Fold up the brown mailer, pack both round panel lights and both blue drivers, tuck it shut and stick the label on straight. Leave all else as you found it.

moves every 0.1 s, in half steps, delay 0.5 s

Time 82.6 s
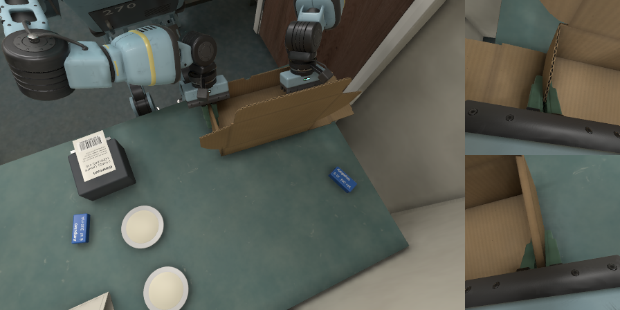C570 R496679335517586452405500467010e423607327 L562679347518584449405501467002e578626447

hold
R504542499
R504546499
R506552497
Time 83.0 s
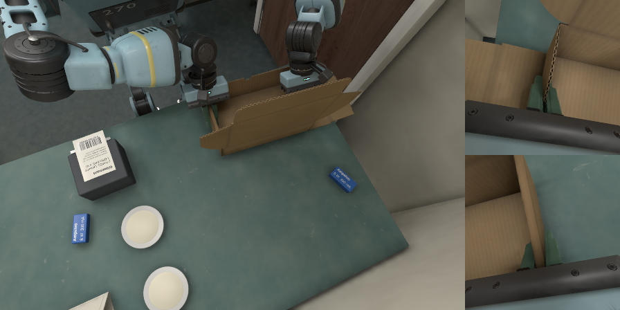C570 R496679335516587453405500467010e422607327 L562679347518584449405501467002e578626447

R504554496
R504554496
hold
hold
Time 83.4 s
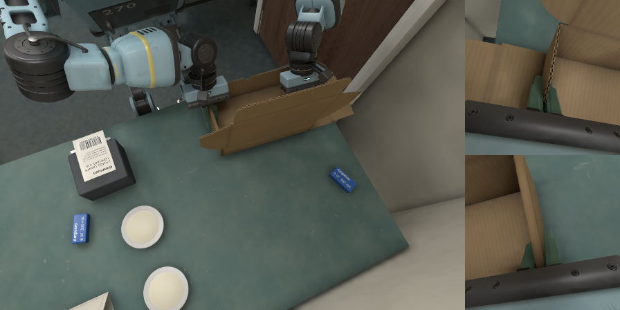C570 R496680335516587454405500467010e422608327 L562679347518584449405501467002e578626447

hold
hold
hold
hold
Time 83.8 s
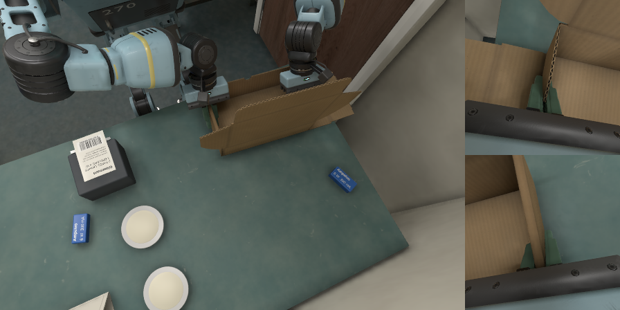C570 R496680335516588455405500467010e422608327 L562679347518584449405501467002e578626447

hold
hold
hold
hold
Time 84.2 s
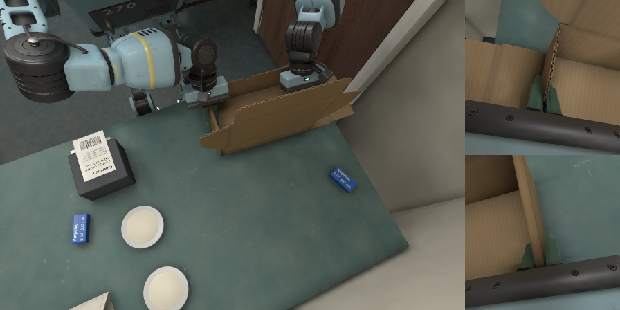C570 R496680335516588455405500467010e422608327 L562679347518584449406501467002e578626447

hold
hold
R504552496490500498510
R504552496490500498503
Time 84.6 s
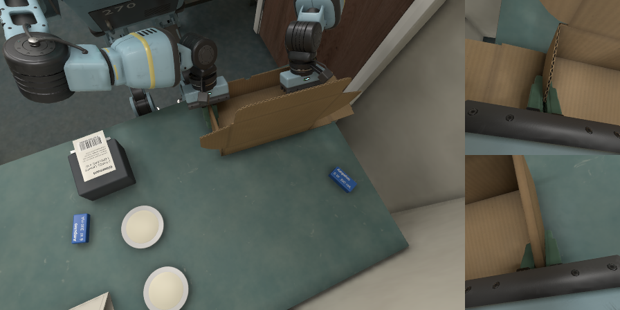C570 R496680336516588455405500467010e422608327 L562679347518584449406501467002e578626447

hold
hold
hold
R502550493
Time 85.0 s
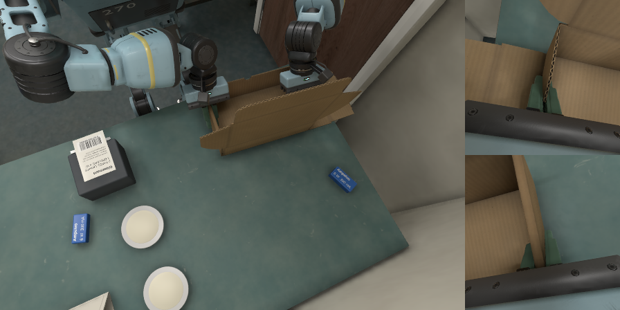C570 R496680336516588455405501467019e422608327 L562679347518584449406501467002e578626447

hold
hold
hold
hold
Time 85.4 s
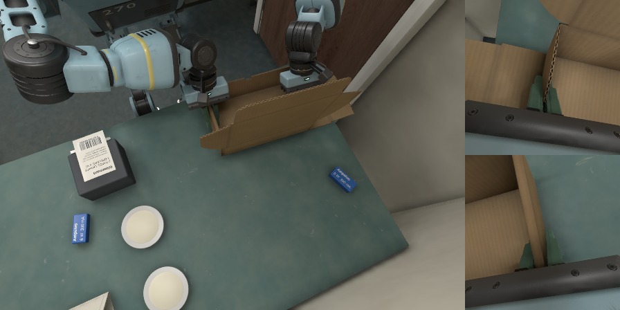C570 R497680336517588456406502467013e422609326 L562679347518584449406501467002e578626447

hold
hold
R502554493
R502558493
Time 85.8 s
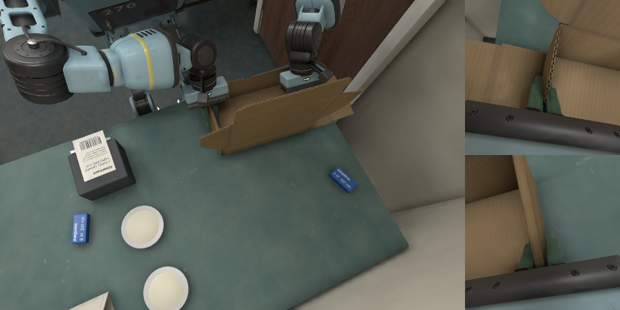C570 R497680336517588456406502467013e422609326 L562679347518584449406501467002e578626447

R502562493
R504504496500500500500 L504504496500500500500
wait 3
L500506500
L500506500500500500525
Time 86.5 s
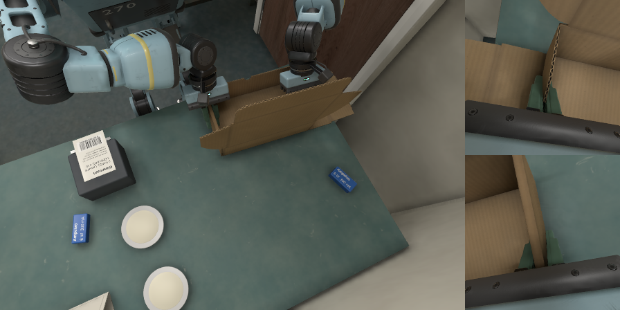C570 R496681336516589458406502467013e421609326 L562679347518584449406501467002e578626447

R499502501489500499500 L500496500
R497496500482500500495 L499486499
R497498497484500501500 L499484496
L500478497500500500500
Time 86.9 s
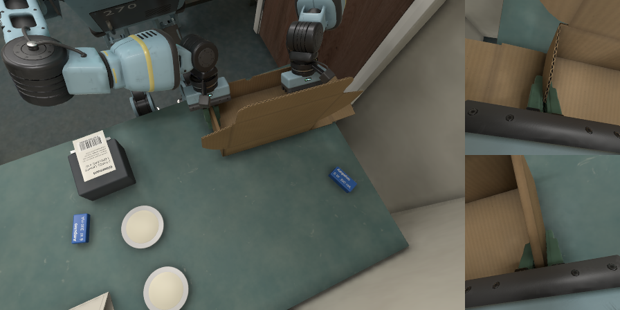C570 R497680335517589458406502467013e421609326 L562679346518584449406501467002e578626447

R499504499 L498462504512500505500
L498442510528498510504
L496428514536498510500
R497504497 L495426512538500512500
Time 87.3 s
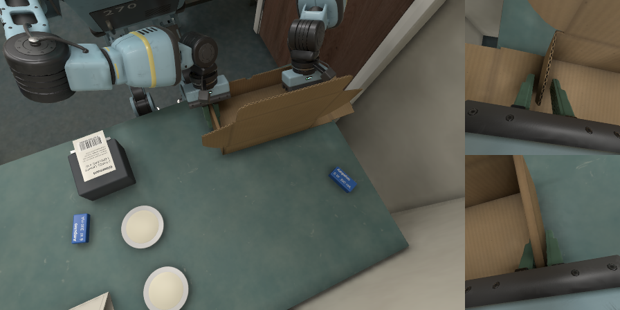C570 R497679336517586451406500467010e423607328 L562677346518584449406500467027e578625447

R488504489 L501454501535502515500
R476504482 L509488486535502515540e488478436
R459504469 L515504478535502515540
R447504459 L515510478532502514540
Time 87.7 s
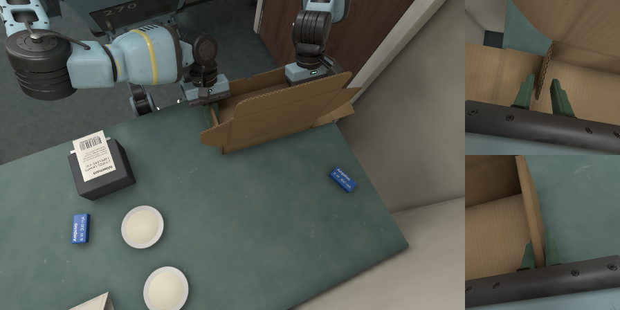C570 R497678336517585451406500467010e423606328 L562667348514591461406500467031e577620442

R439504453497502500500 L515532489519502512500
R436504453 L513556499507500510500
R439502456 L512564505498500507500
R441502456 L510562505498500504500
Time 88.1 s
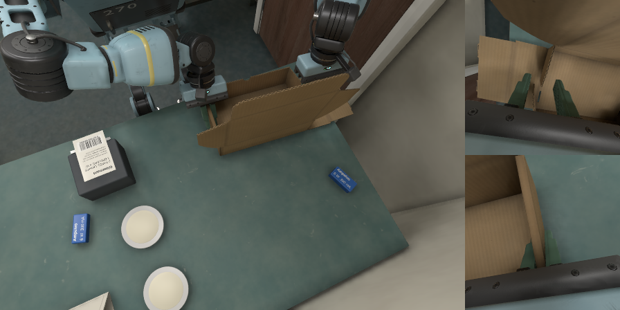C570 R492678332517585451406500467010e418606325 L563659347501599490405498468060e575615428

R455502465 L504560502499500501500
R470504476 L501558499499500501500
R484508488 L500552500
R493516493 L500542500
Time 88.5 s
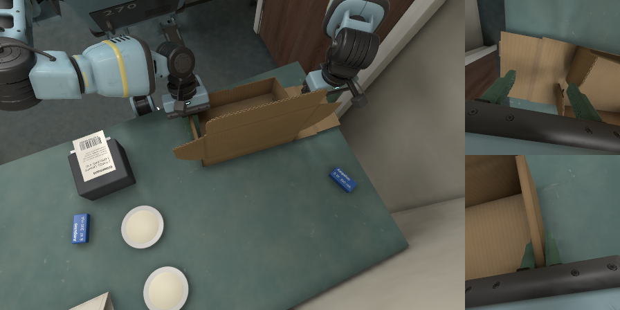C570 R480678323517585450405500468010e404605320 L566668346493600498405492469085e574619424

R495522494 L500524500
R496528496
R496528496 L500522500
hold
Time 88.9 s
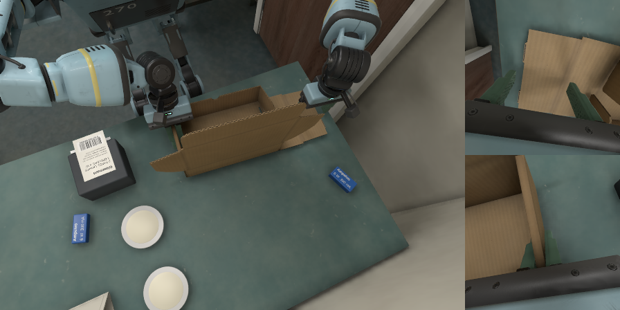C570 R473678318517585450405500468010e397604318 L566681346491600497405491469085e574625425

R495528497496500501500
hold
L497518500
L483496505500500503500e503490506
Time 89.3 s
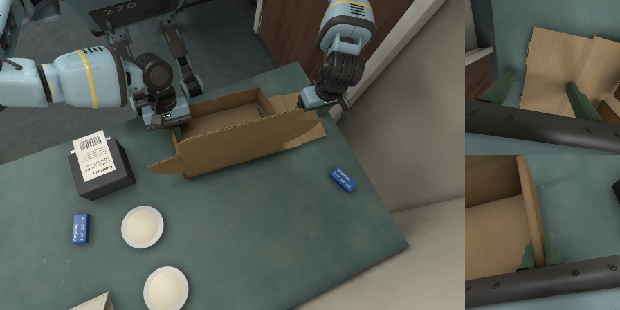C570 R473679318517585451405500468010e397605317 L566681346494600497405493469085e574625424

L464470511501500499500
R495526497497500500500 L435452515503500495500
L416460517503500492500
L421480499
L435494478501500499500
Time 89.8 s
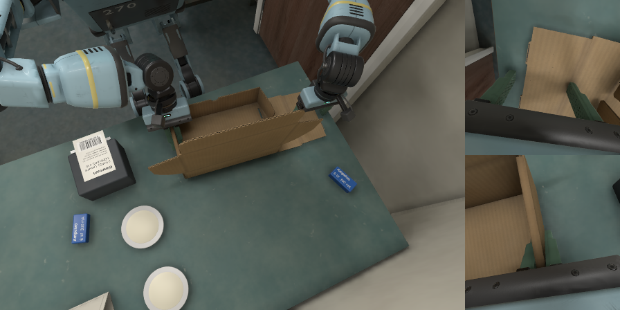C570 R473679318516585451405500468010e396605317 L566681346495600498405494469085e574624424

L443500476
L447502486
L448500499
L447500510e496490493
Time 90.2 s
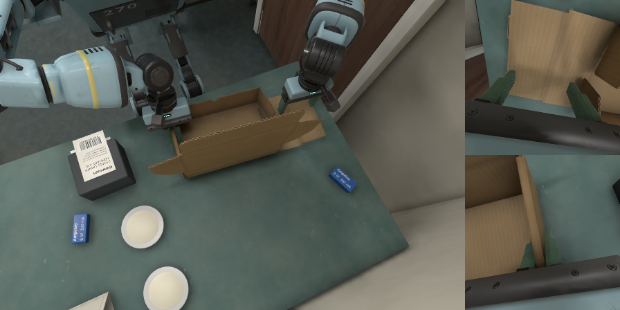C570 R473679318517585451405500468010e396605317 L551674350500600500405500469085e573620423

L451500523
L457502533
L475502523
L496500504
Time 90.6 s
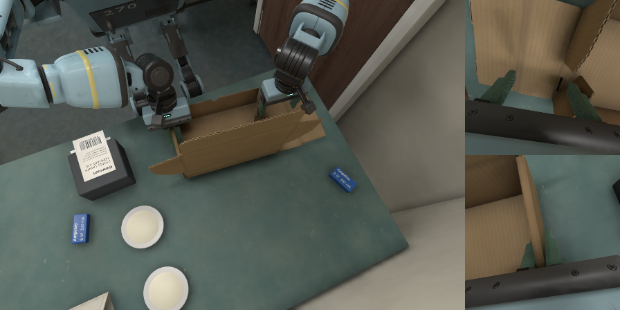C570 R473679318516585451405500468010e396605317 L539673346500600500405500469085e571620416

L522486480
L550470460
L570450467500500500500
L577440484
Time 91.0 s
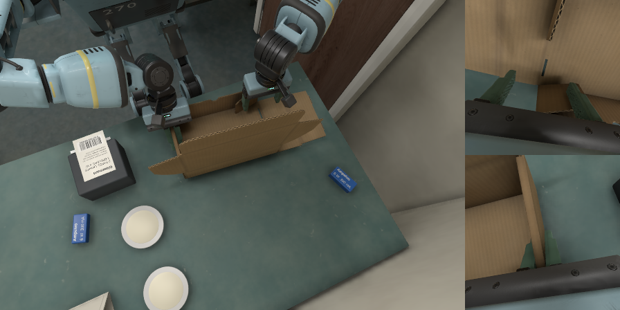C570 R473679318517585451405500468010e396605317 L528673352500600500405500469085e571619416

L588460496499500501500
L594494499500500503500
L584520500500500506500
L568536498497500508500
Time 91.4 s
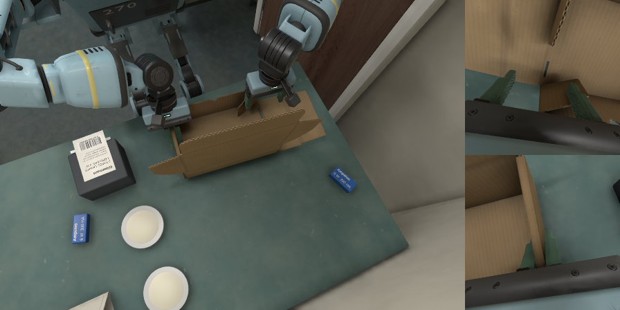C570 R473679318517585451405500468010e396605317 L535668347500600500405500469085e571617416

L558546499497500508500
L550550498498500507500e505516512
L530560497e503516506
L510568499
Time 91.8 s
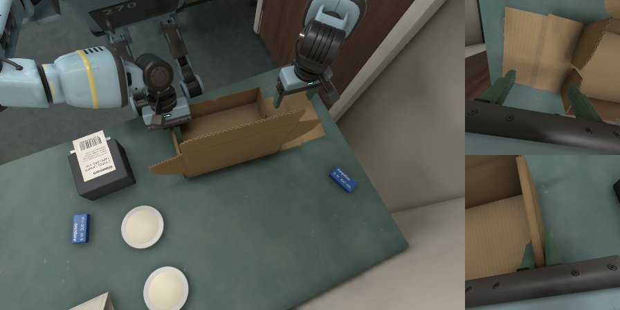C570 R473679318517585451405500468010e396605317 L556663347497600500405497469085e573617422

L501560499
L499546499
L500526497
L500524497500500503500
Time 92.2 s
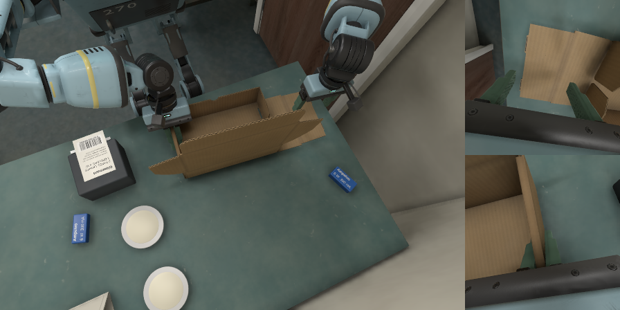C570 R473679318517585451405500468010e396605317 L566672347491600498405491469085e574621425

hold
hold
L479518492
L464514487498500504500
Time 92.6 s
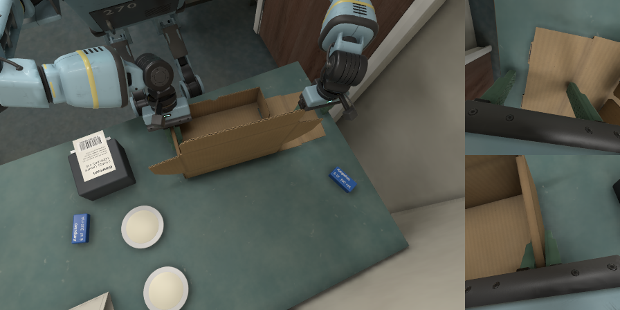C570 R473679318517585451405500468010e397605317 L567681347494600498405493469085e574624425

L457512485
L462512488
L474510491498500510500
L479508492
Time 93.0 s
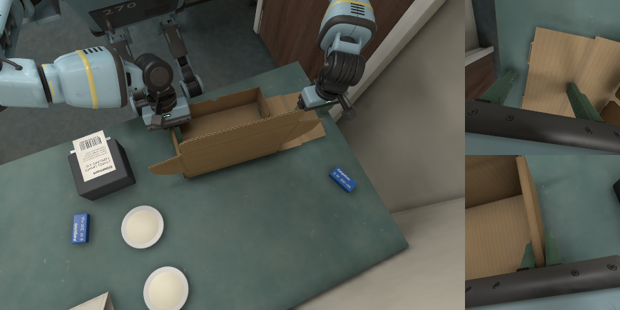C570 R473679318517585451405500468010e396605317 L567681346495600498405495468087e574624424

L478506493
L476500492498502513500
L474492491496502517500
L475482490495500518500
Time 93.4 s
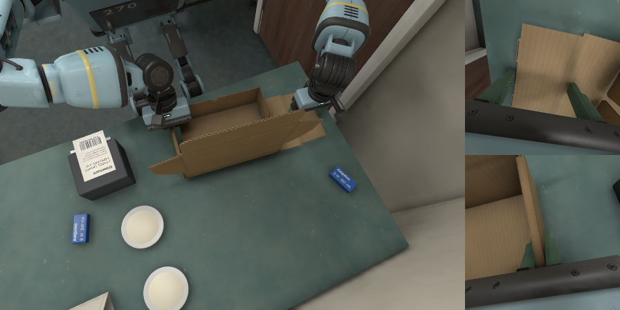C570 R473679318516585451405500468010e396605317 L562682345496600498405495468088e573624423

R501526499 L475466490493500519500
L471456489493502522506
L464454487493502522500
L467456487493502522490
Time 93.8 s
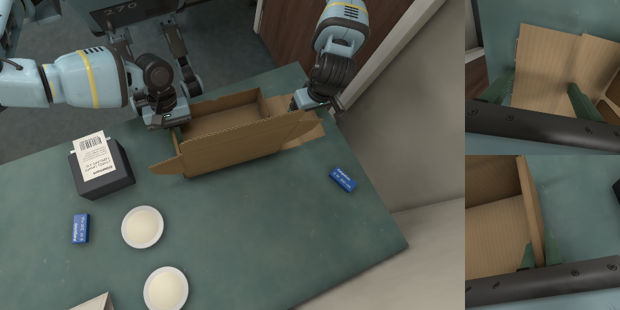C570 R472679318516585451405499468010e396605317 L562681345493600498405493468088e574625423

L506468500e504490510
L550490514497502511480e507494526
L568526519
L552562516500500503500
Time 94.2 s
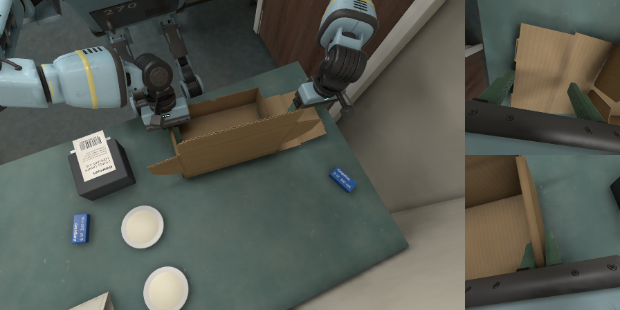C570 R472679318516586451405499468010e396605317 L561673345484598494407483468088e574623424

L521566505501500499500
L493546495
L472524490
L464506487498500504504
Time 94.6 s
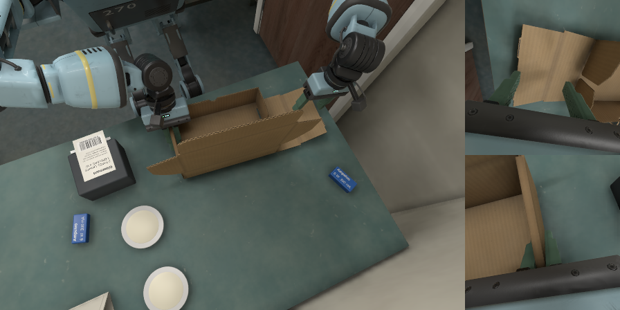C570 R472679318516586451405500468010e396605317 L566668346476597492408475470060e575622428

L467486487496500517500
L477470489491500526503
L479456489490500528500
L472452487491500526500
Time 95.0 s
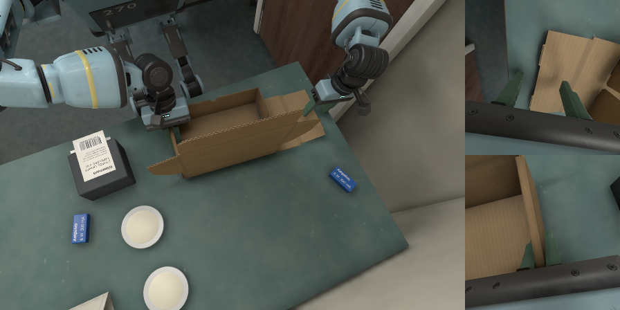C570 R472679318516586451405499468010e396605317 L569680347477597492408475470060e575626428

L465458485491500532500
L461466484488500538503
L454470482490500533500
L446470479491500526500e499502496
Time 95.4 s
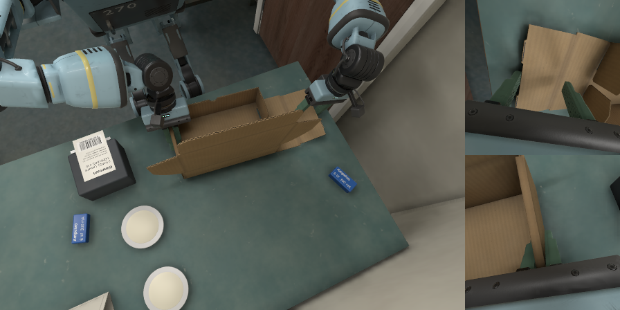C570 R472679318516586451405499468010e396605317 L563674346463592487413461471069e575626429

L443468479495500515500
L446462479497500508500
L446462479
L446466479
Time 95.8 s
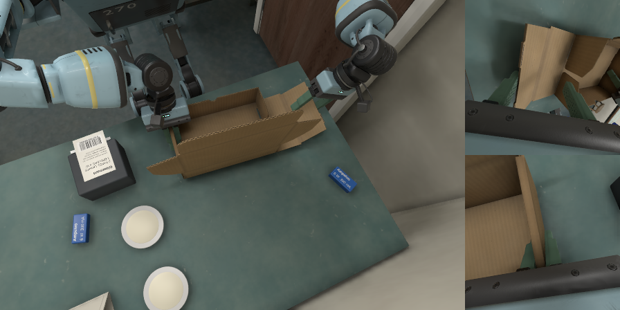C570 R472679318516586451405499468010e396605317 L556666343445581482423442474072e575628429

L443474479500500503500
L440484478
L439494477e493492480
L442502477
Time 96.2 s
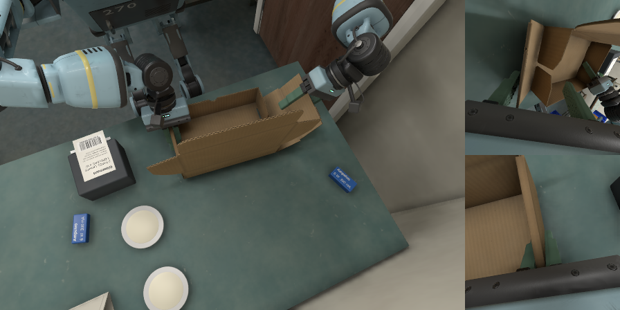C570 R472679318516586451405499468010e396605317 L544658339437575479429434476072e575626426

L451504482
L463506485
L471504489
hold
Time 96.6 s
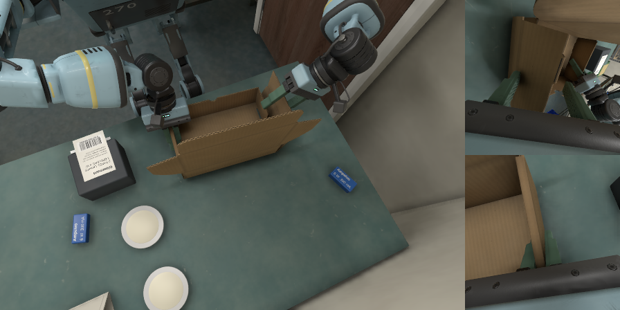C570 R472679318516586451405499468010e396605317 L531653335437574479429433476071e573625421

hold
hold
L506514500500500497500
L513522502503500492476
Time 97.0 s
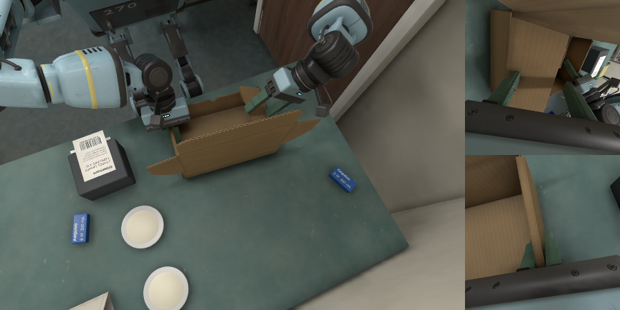C570 R472679318516586451405499468010e396605317 L523653332438575479429434476072e572624418

L518528505505500488500
L521528505505500488460
L522528507505500488460
L521526505506500486460
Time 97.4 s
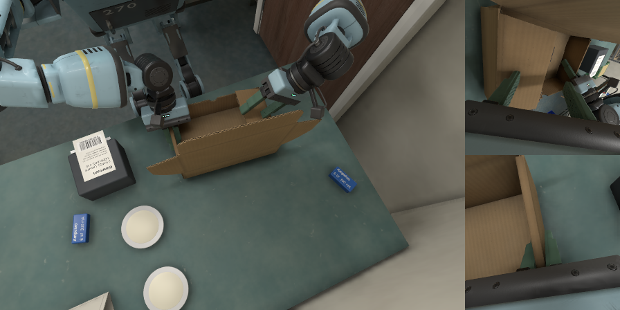C570 R472679318516586451405499469010e396605317 L522653332438575479429434476071e572624418

L511520503510500475472
L501514499515500463500
L497508497515500457500e477454456
L500506497515500457500
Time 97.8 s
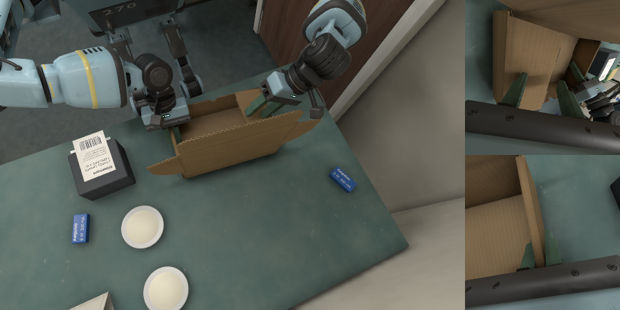C570 R472679318516586451405499469010e396605317 L524657333445581481423441475035e572623418

L500506497515500457500
L503506497515500460500
L511504501510500472500
L522504504505500488523
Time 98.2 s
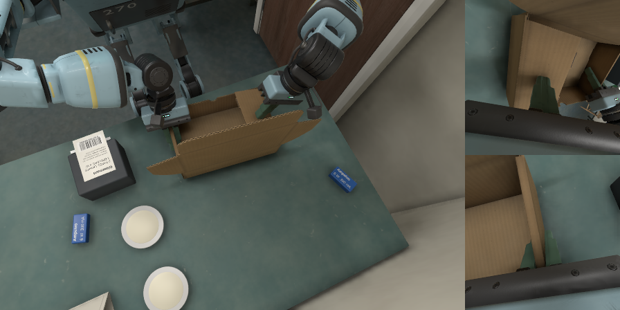C570 R472679318516586451405499469010e396605317 L526660333468594489411466470000e569617412

L527504506502500496500
L528506507500500497540
L527504506500500497540
L524508506500500497540
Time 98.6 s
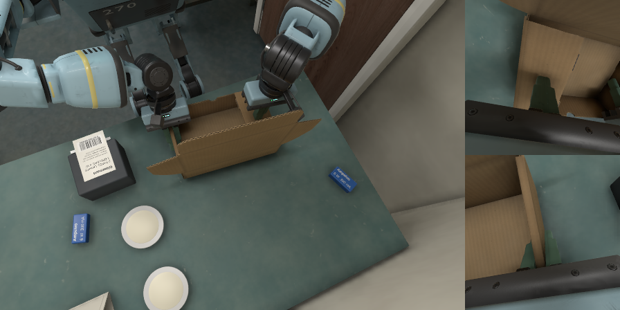C570 R472679318516586451405499469010e396605317 L526660333495600498405495468000e563611404

L515520502495500494500
L504534499489500491500
L496540496484500491489
L490542495481500493481
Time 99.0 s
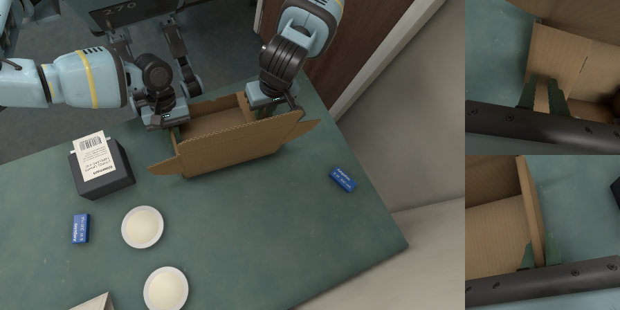C570 R472679318516586451405499469010e396605317 L531660335497600498405497468034e564611406

L490540495475500493500
L492538497472500490492e516512526
L499536499472500490500e515510529
L503534500471502491492
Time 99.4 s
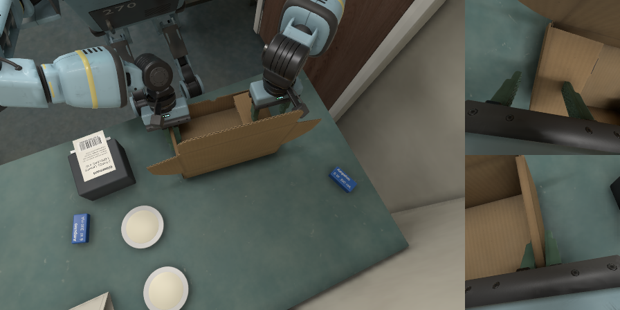C570 R472679318516586451405499468010e396605317 L532665335503599490405500468060e567613409

L506530500471502491500
L503528500472500493490
L507516502482500495490
L507512502493502498490
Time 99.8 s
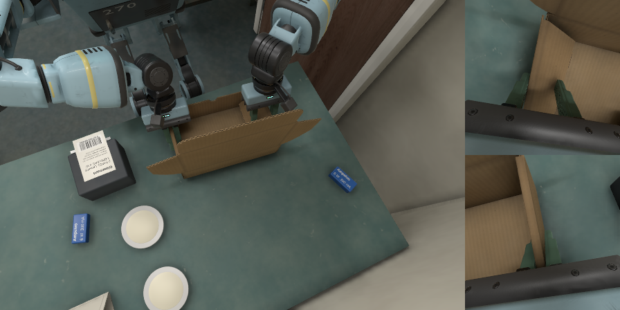C570 R472679318516586451405499468010e396605317 L531672335510596473405500468041e570616414

L510512502500502500490
L511510503501500499490
L510508502503500497490
L508506500503500497490
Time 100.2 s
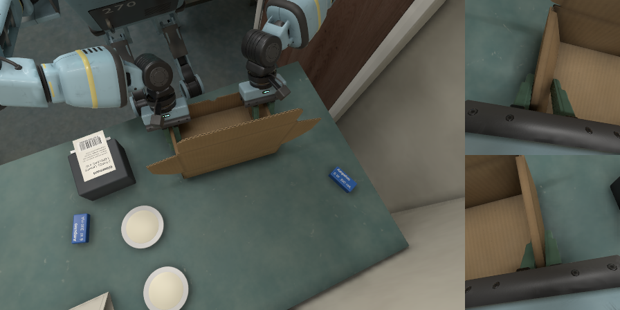C570 R472679318516585451405499469010e396604317 L533675335516586452405500468027e573619421

L506504500503500497490
L506502500503500497491
L504502499503500495492
hold
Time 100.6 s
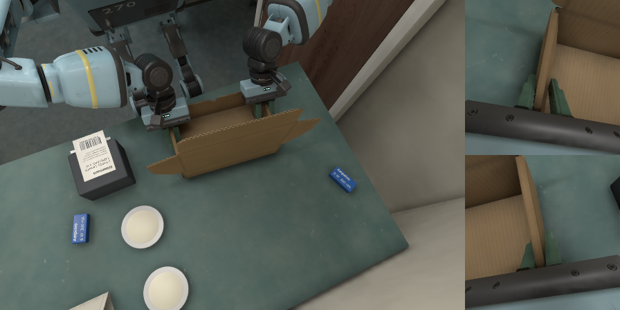C570 R472679318516585451405499468010e396604317 L533675336515585450405498469020e573620423

L501508499
L501514499
L501522499
L501532499
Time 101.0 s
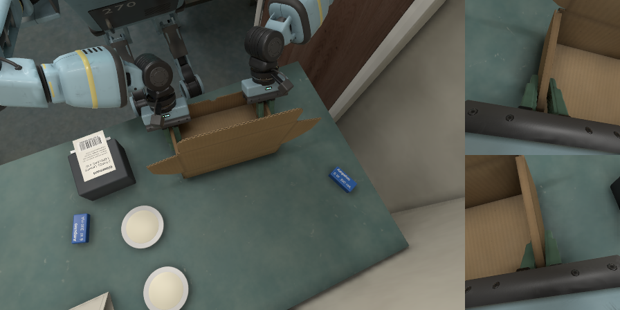C570 R472679318516585451405499468010e396604317 L534675336515586451405499468012e574620424

L501542499
L501550499504500502500
L500550500
hold
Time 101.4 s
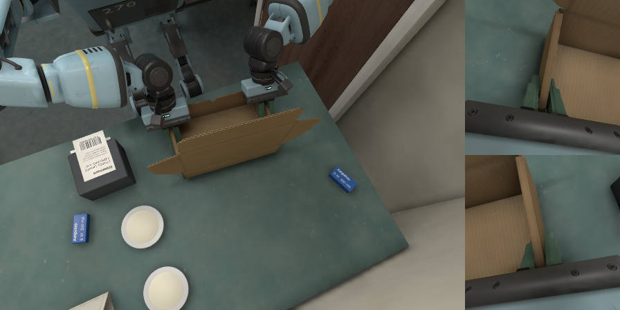C570 R472679318516585451405499468010e396604317 L534675336517585450405500468012e573620423

hold
L497534497
L497534497
L497538497504502502503
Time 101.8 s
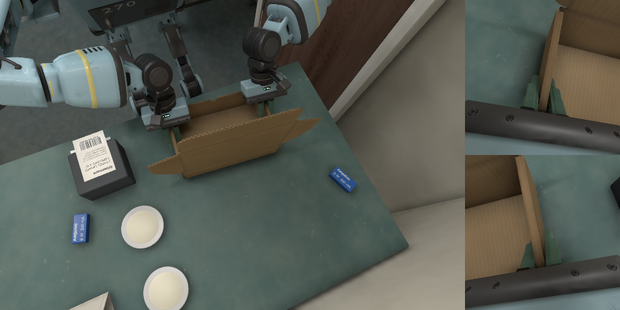C570 R472679318516585451405499468010e396605317 L535677336518584449405501468010e573621423

L497544497
L499546496501502501500
L500546494
L503548495499500499497
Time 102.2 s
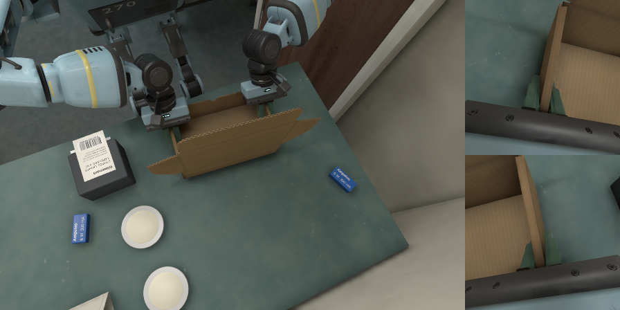C570 R472679318516585451405499468010e396605317 L535678336518585450405500468010e573621423

L503550495
L502550493
hold
hold
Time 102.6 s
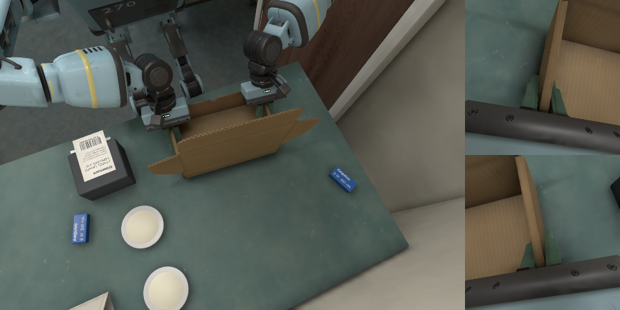C570 R472679318516585451405499468010e396605317 L534679337515586452405500469013e573621423

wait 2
L502542493494500500495
L502534493
L500526492
L500520492493502498500
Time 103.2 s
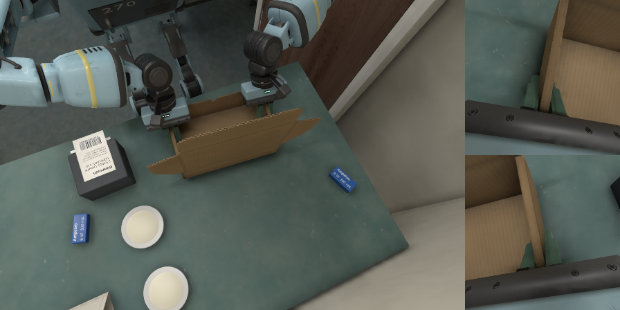C570 R472679318516585451405500468010e396605317 L534679337515587453405500469012e573621422

L499520490493502498496
L499520490493502498506
L500526492
L500532492
L500540492
